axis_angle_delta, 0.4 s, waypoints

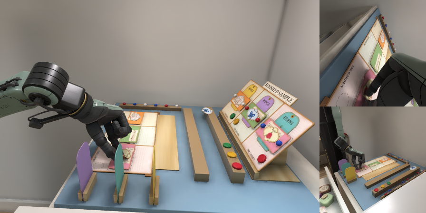R 505 -173 41, 43 -30 -85, 51 86 -4, 10, tips 19 24 149, 24 53 147, 8 54 76, -14 52 67. Camera 440 -684 378, 30 88 -37, 95 -31 4

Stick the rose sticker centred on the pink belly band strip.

position: -0.1 -0.2 -0.2; rotation: -0.72 0.69 -0.02 0.5; gripper: 1.6; thumb: -0.5 -0.8 -0.1; index: 0.0 0.0 0.0; middle: 0.0 0.0 0.0; ring: 0.0 0.0 0.0
